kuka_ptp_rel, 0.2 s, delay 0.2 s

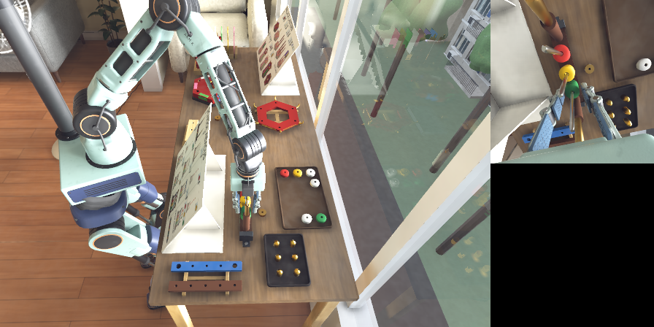R joints 4 41 -42 116 43 40 -143, 370 -271 93, 0 0 -100, 93 -36 0, 42. Torso joints 375. Base. Camera 140 -758 921, 27 60 -75, 92 -39 2

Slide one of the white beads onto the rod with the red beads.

PTP_REL {A1 -3.67, A2 -4.09, A3 -4.77, A4 -1.10, A5 -4.77, A6 4.95, A7 3.72}
